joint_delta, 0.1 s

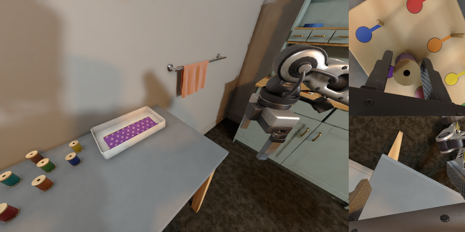R joints 83 70 -64 127 -80 107 -19, 330 -275 162, 0 0 -100, -97 23 0, 108. L joints 107 117 -105 83 -110 81 54, 177 726 47, 2 27 -96, 100 -7 1, 40. Torso joints 336. Base. Camera 126 -12 423, 79 -11 -60, -14 -99 0

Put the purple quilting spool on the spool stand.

L500500500500500500500503
